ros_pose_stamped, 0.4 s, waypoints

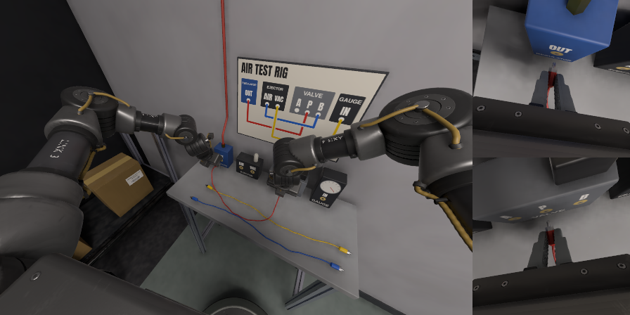R 568 -50 54, 42 -9 -90, -23 -97 -1, 12. L 638 273 52, 46 -11 -88, -22 -97 0, 12. Base. Camera 131 24 592, 72 21 -67, 28 -96 0
right_pose: {position: {x: 0.5682, y: -0.0495, z: 0.0541}, orientation: {x: 0.969, y: -0.112, z: 0.220, w: 0.022}}
right_gripper: {position: 0.0117}
left_pose: {position: {x: 0.6384, y: 0.2732, z: 0.0521}, orientation: {x: 0.964, y: -0.109, z: 0.242, w: 0.028}}
left_gripper: {position: 0.0117}
base: {forward: 0.0000, left: 0.0000, turn_left: 0.000}

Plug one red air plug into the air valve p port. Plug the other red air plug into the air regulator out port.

right_pose: {position: {x: 0.5826, y: -0.0529, z: 0.0529}, orientation: {x: 0.971, y: -0.104, z: 0.212, w: 0.023}}
right_gripper: {position: 0.0003}
left_pose: {position: {x: 0.6499, y: 0.2695, z: 0.0529}, orientation: {x: 0.963, y: -0.106, z: 0.246, w: 0.026}}
left_gripper: {position: 0.0003}
